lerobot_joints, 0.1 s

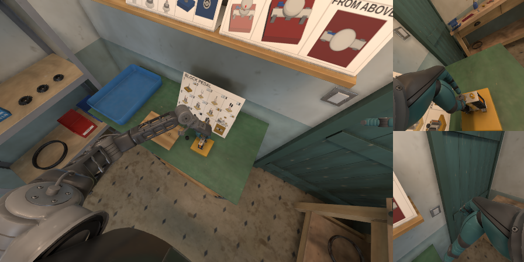R joints 113 61 -84 121 -115 98 -56, 539 -258 612, 49 29 -82, 50 -87 0, 96, tips 15 -12 123, 21 106 124, 4 106 125, -13 107 122. L joints 22 37 -36 98 64 -65 -39, 493 150 145, 0 1 -100, -36 93 1, 8, tips 16 -30 124, 15 -64 125, 7 -42 68, -10 -41 61. Torso joints 522. Base. Head 31 64. Camera 213 32 845, 38 22 -90, 51 -86 0
{"right_j1.pos": 113.3, "right_j2.pos": 60.9, "right_j3.pos": -83.6, "right_j4.pos": 120.5, "right_j5.pos": -115.3, "right_j6.pos": 98.3, "right_j7.pos": -55.5, "right_grip.pos": 100, "right_thumb_x.pos": 14.9, "right_thumb_y.pos": -12.0, "right_thumb_z.pos": 123.1, "right_index_x.pos": 21.1, "right_index_y.pos": 105.7, "right_index_z.pos": 124.2, "right_middle_x.pos": 3.9, "right_middle_y.pos": 106.3, "right_middle_z.pos": 125.3, "right_ring_x.pos": -12.5, "right_ring_y.pos": 106.7, "right_ring_z.pos": 121.6, "left_j1.pos": 21.9, "left_j2.pos": 36.9, "left_j3.pos": -35.9, "left_j4.pos": 98.3, "left_j5.pos": 64.4, "left_j6.pos": -65.2, "left_j7.pos": -39.5, "left_grip.pos": 8, "left_thumb_x.pos": 15.6, "left_thumb_y.pos": -30.2, "left_thumb_z.pos": 124.0, "left_index_x.pos": 15.4, "left_index_y.pos": -64.1, "left_index_z.pos": 125.3, "left_middle_x.pos": 7.0, "left_middle_y.pos": -42.3, "left_middle_z.pos": 67.8, "left_ring_x.pos": -9.9, "left_ring_y.pos": -41.4, "left_ring_z.pos": 60.9, "t1.pos": 522.3, "forward.pos": 0.0, "left.pos": 0.0, "turn_left.pos": 0.0, "pan.pos": 30.5, "tilt.pos": 63.9}

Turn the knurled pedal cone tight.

{"right_j1.pos": 113.3, "right_j2.pos": 60.9, "right_j3.pos": -83.6, "right_j4.pos": 120.5, "right_j5.pos": -115.4, "right_j6.pos": 98.3, "right_j7.pos": -55.5, "right_grip.pos": 100, "right_thumb_x.pos": 14.9, "right_thumb_y.pos": -12.0, "right_thumb_z.pos": 123.1, "right_index_x.pos": 21.1, "right_index_y.pos": 105.6, "right_index_z.pos": 124.3, "right_middle_x.pos": 3.9, "right_middle_y.pos": 106.3, "right_middle_z.pos": 125.3, "right_ring_x.pos": -12.6, "right_ring_y.pos": 106.7, "right_ring_z.pos": 121.6, "left_j1.pos": 14.2, "left_j2.pos": 36.1, "left_j3.pos": -32.9, "left_j4.pos": 107.0, "left_j5.pos": 42.3, "left_j6.pos": -60.6, "left_j7.pos": -7.1, "left_grip.pos": 10, "left_thumb_x.pos": 14.8, "left_thumb_y.pos": -29.1, "left_thumb_z.pos": 124.0, "left_index_x.pos": 15.1, "left_index_y.pos": -64.2, "left_index_z.pos": 125.2, "left_middle_x.pos": 6.0, "left_middle_y.pos": -43.3, "left_middle_z.pos": 72.8, "left_ring_x.pos": -9.9, "left_ring_y.pos": -40.4, "left_ring_z.pos": 65.9, "t1.pos": 522.3, "forward.pos": 0.0, "left.pos": 0.0, "turn_left.pos": 0.0, "pan.pos": 30.5, "tilt.pos": 63.9}
